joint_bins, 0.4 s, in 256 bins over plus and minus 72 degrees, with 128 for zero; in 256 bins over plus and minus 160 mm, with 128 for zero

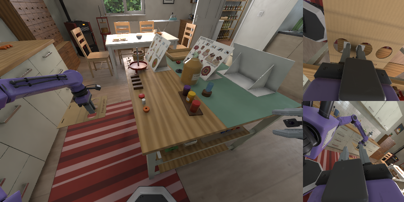R joints 136 119 80 126 26 -99 -66, 257 -292 1094, 0 100 1, 71 0 71, 34. L joints 139 40 20 84 -19 -82 140, 543 362 814, -5 -8 -100, 96 27 -7, 23. Torso joints 554. Base. Camera 132 -1 1281, 72 0 -69, 0 -100 0

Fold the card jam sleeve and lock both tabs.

128 128 128 128 128 128 128 92 137 126 138 125 143 101 121 49 127 128 128 128
